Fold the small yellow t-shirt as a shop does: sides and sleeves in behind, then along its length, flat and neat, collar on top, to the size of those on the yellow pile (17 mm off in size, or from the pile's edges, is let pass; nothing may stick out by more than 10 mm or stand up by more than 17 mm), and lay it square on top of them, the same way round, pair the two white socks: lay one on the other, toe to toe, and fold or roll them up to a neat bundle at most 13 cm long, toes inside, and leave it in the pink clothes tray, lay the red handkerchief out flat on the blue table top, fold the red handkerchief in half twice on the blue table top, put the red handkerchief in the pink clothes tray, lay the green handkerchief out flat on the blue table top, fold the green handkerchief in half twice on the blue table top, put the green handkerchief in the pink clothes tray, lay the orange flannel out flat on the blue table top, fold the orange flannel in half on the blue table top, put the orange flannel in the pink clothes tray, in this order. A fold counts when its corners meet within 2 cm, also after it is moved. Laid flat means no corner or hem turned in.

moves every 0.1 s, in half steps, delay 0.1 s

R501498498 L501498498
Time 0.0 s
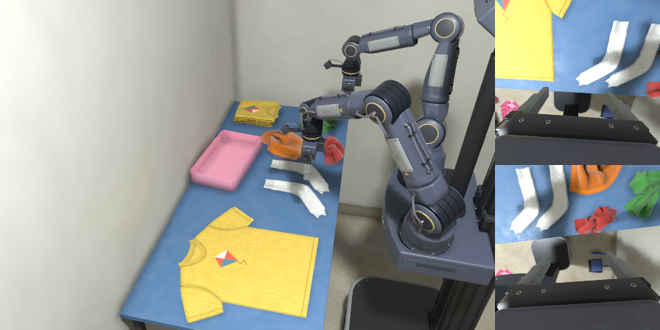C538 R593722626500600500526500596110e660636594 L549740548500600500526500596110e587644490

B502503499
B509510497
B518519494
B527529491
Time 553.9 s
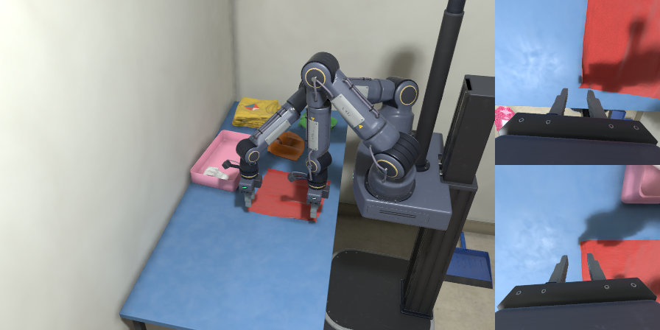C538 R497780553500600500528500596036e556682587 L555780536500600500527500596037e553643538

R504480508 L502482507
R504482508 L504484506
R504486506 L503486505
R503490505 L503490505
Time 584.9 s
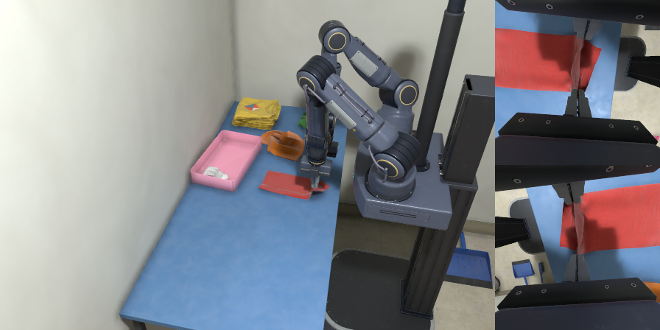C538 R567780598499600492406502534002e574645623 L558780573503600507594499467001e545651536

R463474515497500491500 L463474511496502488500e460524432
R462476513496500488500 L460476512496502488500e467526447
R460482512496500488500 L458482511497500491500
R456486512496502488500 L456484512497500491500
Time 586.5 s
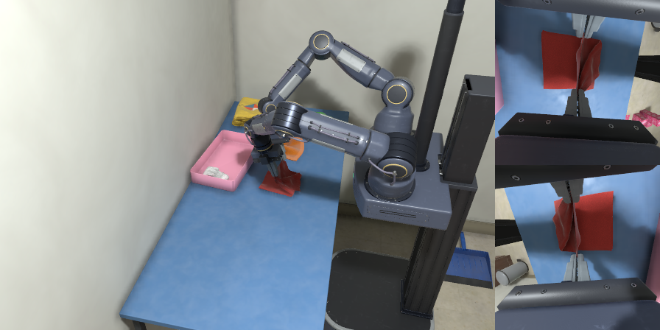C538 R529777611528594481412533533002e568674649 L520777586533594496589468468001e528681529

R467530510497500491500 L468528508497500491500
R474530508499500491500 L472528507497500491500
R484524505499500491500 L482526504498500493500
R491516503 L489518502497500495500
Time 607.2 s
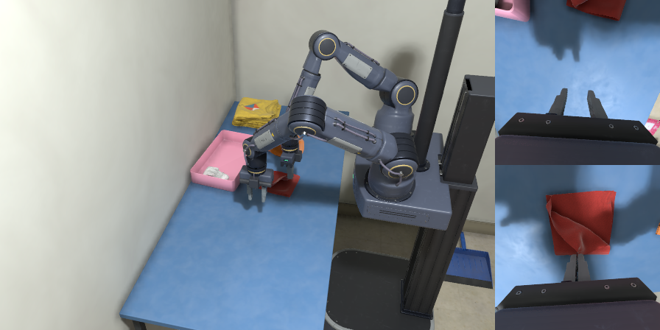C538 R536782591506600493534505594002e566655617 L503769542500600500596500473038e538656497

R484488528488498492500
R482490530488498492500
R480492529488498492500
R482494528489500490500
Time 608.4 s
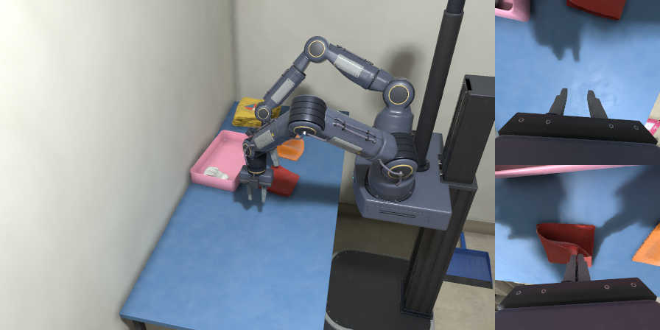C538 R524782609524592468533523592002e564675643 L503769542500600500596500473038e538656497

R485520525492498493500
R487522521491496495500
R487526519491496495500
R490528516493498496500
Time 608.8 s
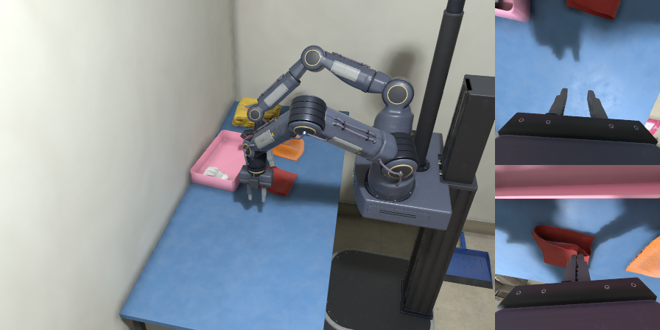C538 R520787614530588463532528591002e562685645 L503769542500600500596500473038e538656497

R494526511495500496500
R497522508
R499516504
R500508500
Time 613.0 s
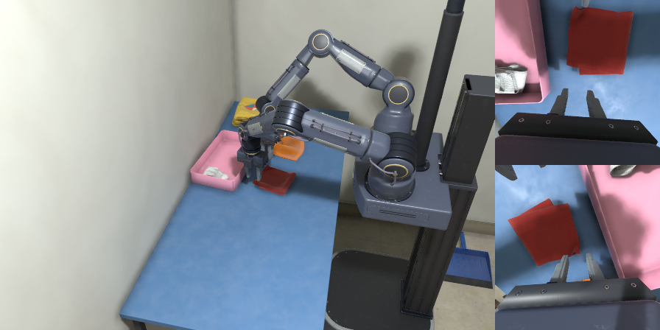C538 R514778620500600495421503561034e568666644 L501777584504600507588500453035e529674523

R501502498496474507500 L499506523
R501502498498480506500 L501506517500502500500
R501502498499486504500 L501504511
R503500499499492502500
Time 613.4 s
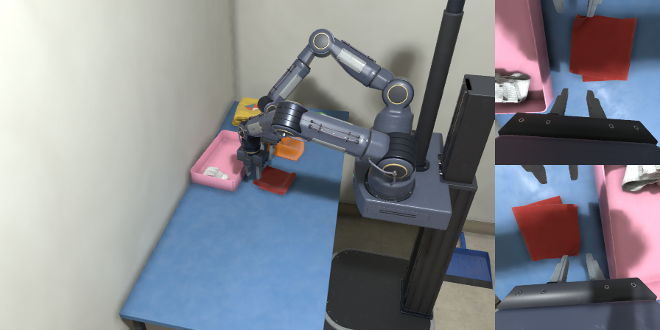C538 R514779619497600493412500548034e569667646 L500779588504600507587500451035e529676526

hold
hold
hold
R496504492 L499500502
R490510486499502497500 L494504504501500498500
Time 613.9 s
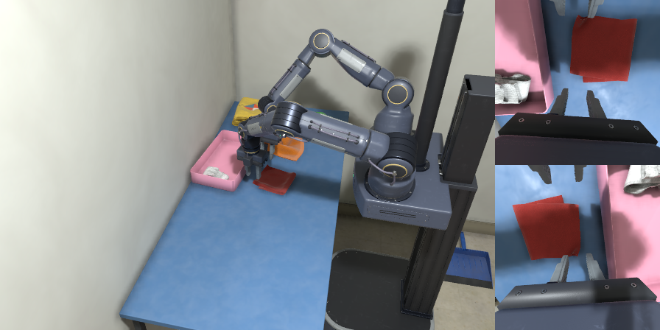C538 R514779619496600493411500547034e569667646 L500779588503600507587500451035e529676526

R486518480 L490508509499502496500
R484524478497502497503 L490514509497500495500
R486530478497504495500 L492518510497500495500
R489534482497504495500 L495522509499500496500
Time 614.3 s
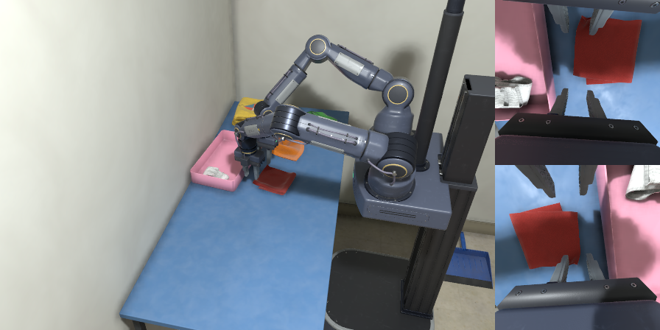C538 R511785615500600491413504548037e565674644 L498782590507600506587497451035e528682530

R495534490497502497500 L497526508499500496500
R501534498496502499500 L501528504
R503526503 L503522503
R503518503 L504516501
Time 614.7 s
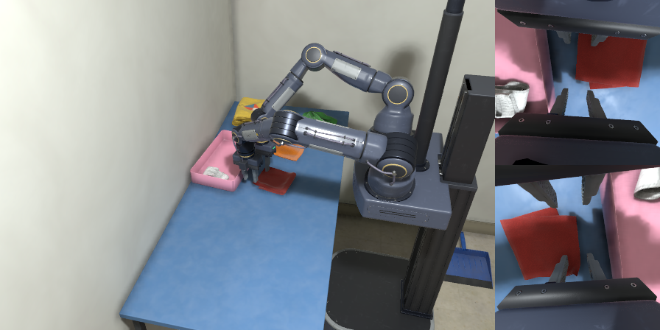C538 R510792614501599489413507550037e562680643 L498787592509599505587494451035e528687532

L502508501
R502502501 L501504498
hold
hold
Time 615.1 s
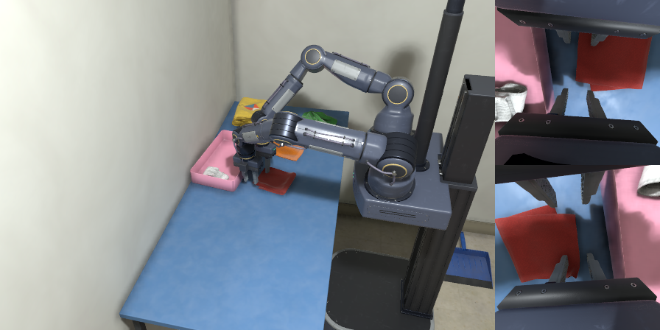C538 R510793614501599489413506550037e562681643 L497789592509599505587495451035e528688532

R504498501 L504500501
R505498504 L505502504
R506500506 L508504509
R508500509 L509506511
R509500511 L509506511
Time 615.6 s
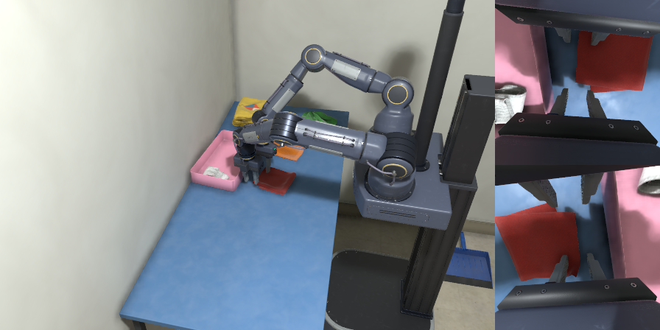C538 R511793615501599489413506550037e563680644 L498790593509599505587495451035e528689534

R508498513 L508506513
R510500514 L508508513
R510500514 L511510512
R510500514 L509510511
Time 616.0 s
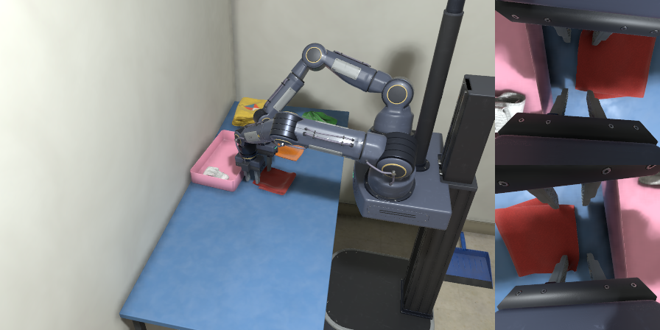C538 R512794618501599489413506549037e564680646 L500792596509599505587495451035e529691536

R511500512 L507506511
R509500510 L506504506
R506498508 L505504504
L504502501
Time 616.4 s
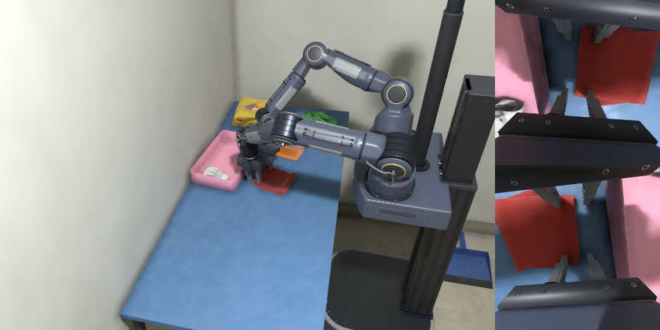C538 R514794621501599489413506550037e565679648 L501793598509599505587495451035e529692538

hold
hold
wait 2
R503498497
hold
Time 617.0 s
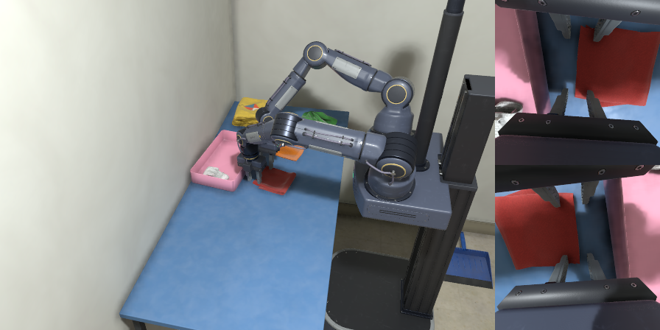C538 R514794621501599489413506550037e565679648 L501794598509599505587495451035e529692538

hold
hold
R501500498501500498500 L503500499498500499500
R500502500499500497500 L503500499499500497500
R500502500499500497500 L503502499499500497500
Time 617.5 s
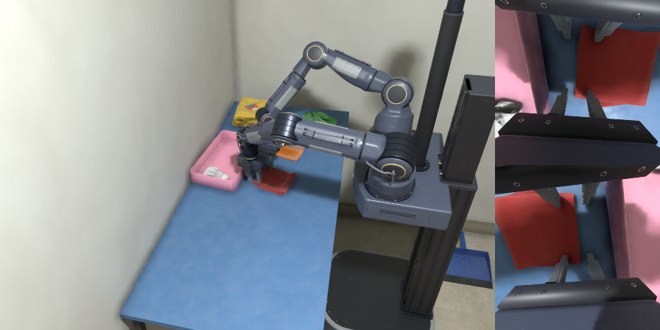C538 R514794621502599488413508549037e565680648 L501794598510599505587494451035e529693539

R500502500499500497500 L501502498499500497500
R501502498499500497500 L501502498497500497500
R503504499499500497500
R501502498499500497500 L503500499499500497500
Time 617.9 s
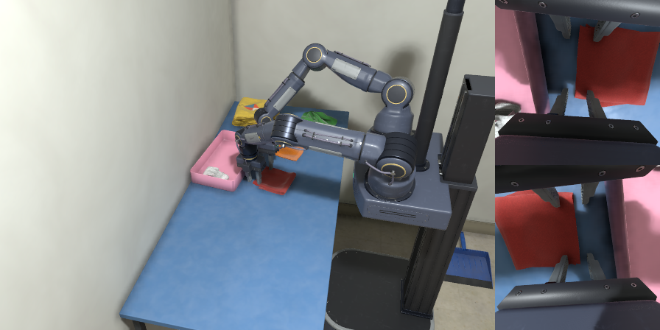C538 R514795621504599487414510549037e565682648 L501795598512599503587491451035e529695540

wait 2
L501498498
hold
R503500499 L501500498
R503502499 L503504499
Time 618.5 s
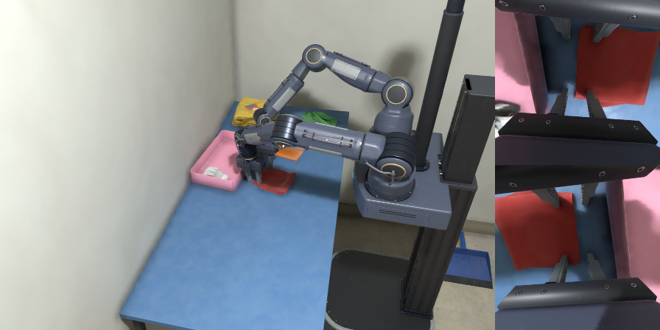C538 R514795621505599487414511549037e564682648 L501795598513599503587490451035e529695540

R503504499 L503506499
R503504499 L503506499
hold
hold
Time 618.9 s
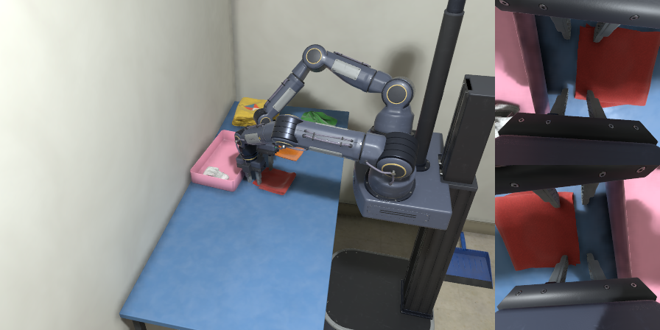C538 R514795621504599487414510549036e564682648 L501795598512599503587491451035e529696540

L503504499
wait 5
R503502499
hold
hold
R503502499500500500496 L503502499501500498497
R505504497498500499500 L505502497
R505504497499500497493 L505504497499500497494
R508502496 L508504496
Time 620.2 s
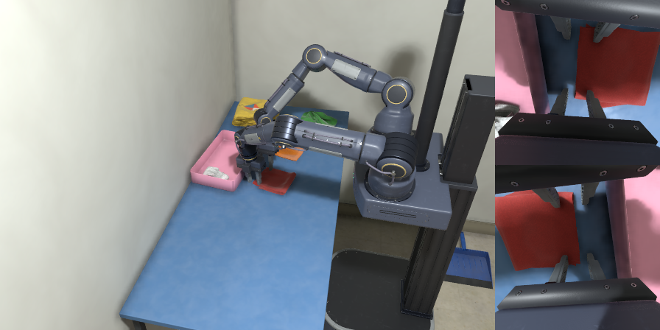C538 R514795621504599487414510549032e564682648 L501795598513599503587490451029e529696540

R508502494499500497494 L508504496499502497497
R508502494497500497500 L508504494
R508502494497500497496 L510502495499500497496
L510504495
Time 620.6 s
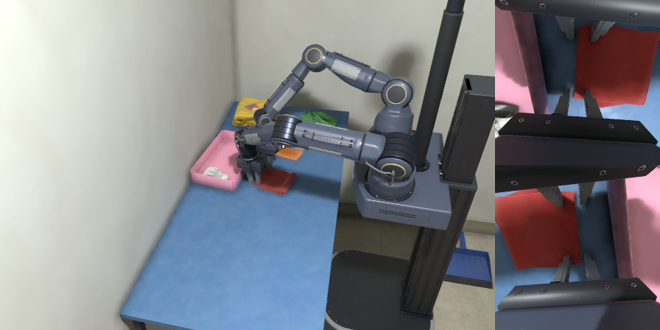C538 R514795621506599486414512549023e564683649 L502795598513599502586490451023e529695540

R508504494499500497496 L510504495497500495496
R510502495 L510504495
R508502494497500495496 L510504495499500496496
R508502494 L513504494
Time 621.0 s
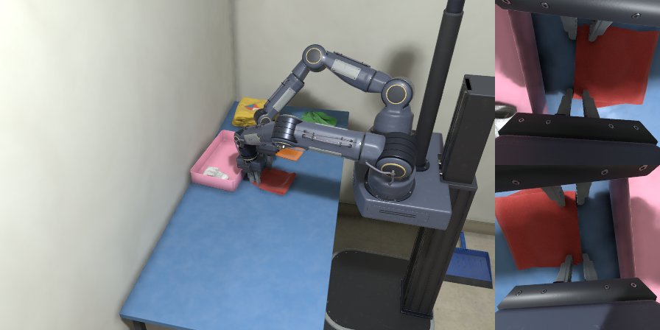C538 R515795620507599486414513549016e564683649 L502795598515599502586488451016e529696540

R508504494499498497497 L510504495497500497496
R509502492499498497500 L510504495
R508502494497500497494 L510504495497502495494
R508502494497500497494 L511504493499502496494
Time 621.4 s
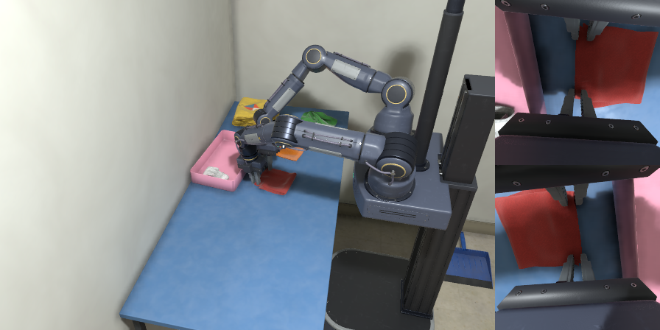C538 R516796620509598484414515549004e564683649 L503795597517599500586485451006e529696540

R506502496499500497495 L508504494499500497500
hold
hold
L503504499500500500490
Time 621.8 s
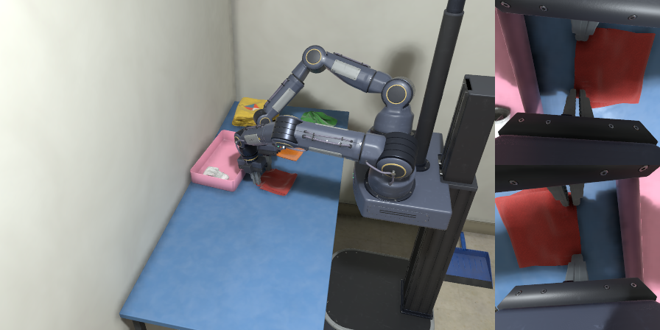C538 R517796619510598484414516549000e564684649 L504795597518598500586484451004e529696540

hold
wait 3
R500498500 L501506496
R500494500 L501504496
R498488499 L503498497
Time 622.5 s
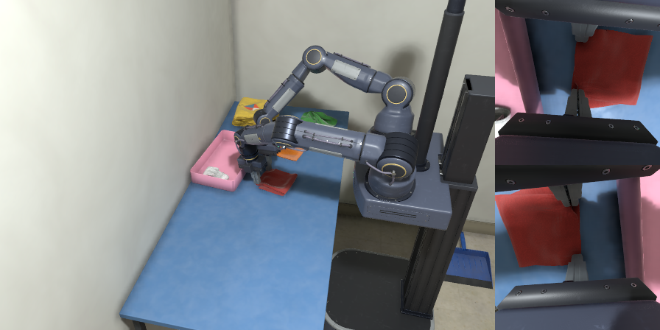C538 R517796619510598484414516549000e564684649 L504795597518598500586484451001e529696540

R498482499500500500510 L503494497
R498478499501498503509 L503490497500500500500
R501478498502496507520 L503488497500498500500
R501478498505494510500 L506486494499498497500
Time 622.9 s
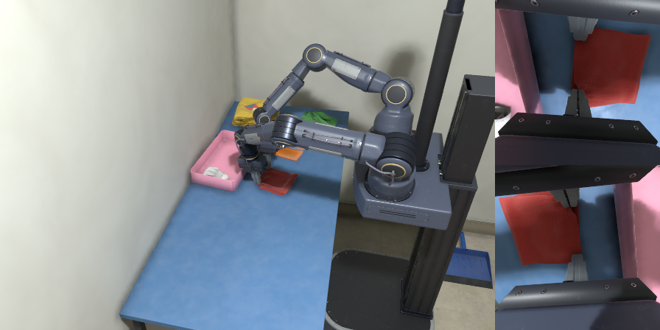C538 R516792620509598485413515548005e565680649 L504793596518598500586484451001e529694539

R499478497505492510523 L509488492497496497500
R497480497505492510500 L510490491497496497500
R499482497505494510524 L510494491499496497500
R501486496506494508500 L507494492
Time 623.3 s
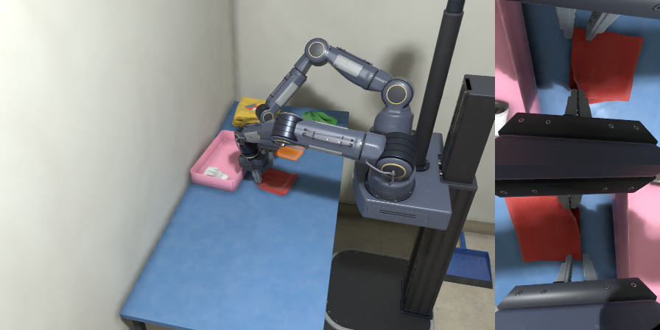C538 R516788619502599488410507544034e567674648 L506791595520598499587481454001e529693538

R501490496503496505500 L504496493
R501494498501498503500 L504498495
hold
hold
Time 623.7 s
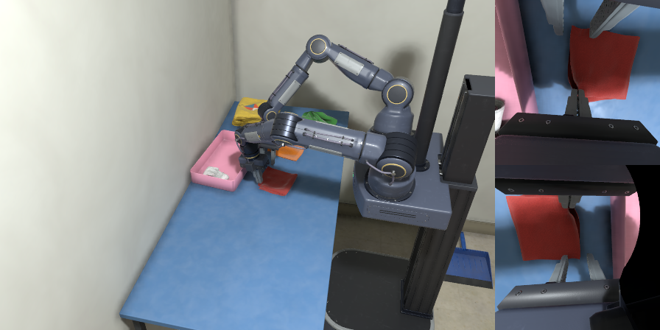C538 R515786619499600490409503541036e567672647 L506791594521598499587481454001e529692537

hold
L503496497499498497500
L504492495499496497500
L507490492500496500500
L508490488500494500500
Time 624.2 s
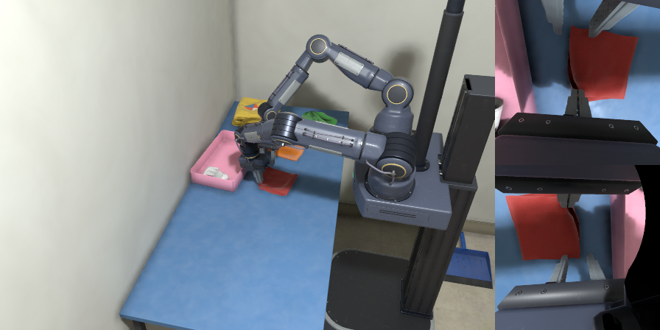C538 R515786619499600490409503541036e567672647 L507790593522598499588480456001e529691537

L511492487500492500500
L511492485501492498500
L513494487501494498500
L513498487
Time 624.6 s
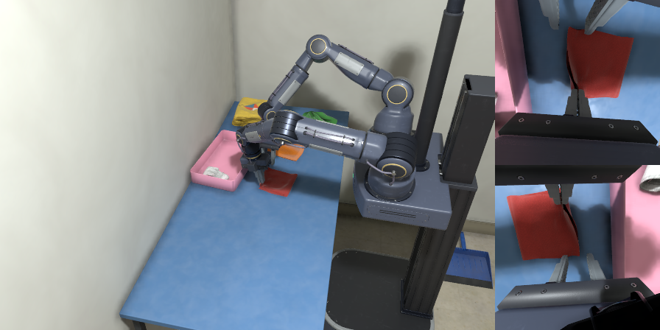C538 R515786619499600490409503541036e567672647 L509789591522597500590480461001e528688533

L515502488500498500500
L512502489
L511502491
L509502492
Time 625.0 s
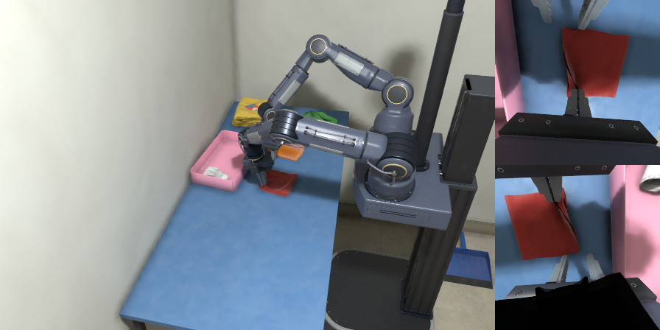C538 R515786619499600490409503541036e567672647 L511789589522597501590480462001e528686532

hold
hold
hold
L502500501499500497500
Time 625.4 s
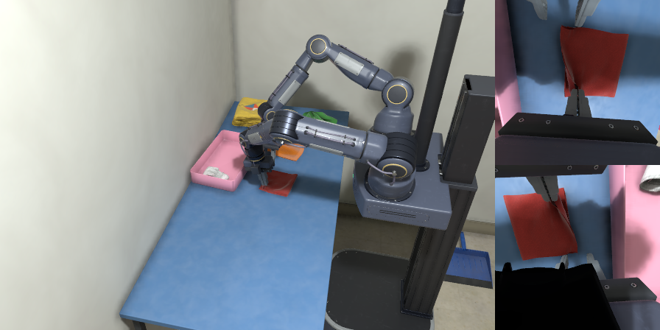C538 R515786619499600490409503541036e567672647 L512789588522597500590479462001e528686531

L502502501
L502506501497500495500
L503506499496500492500
L504508499497498491500
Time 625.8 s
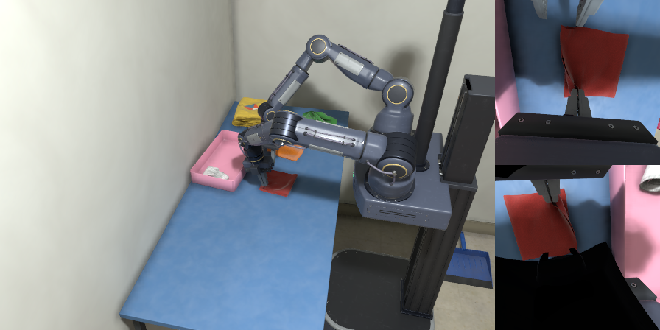C538 R515786619499600490409503541036e567672647 L512791588526596498589475462001e528689533

L504508499497498491500
L504510499496500492500
L504510501499500497510
L500506500500500500507
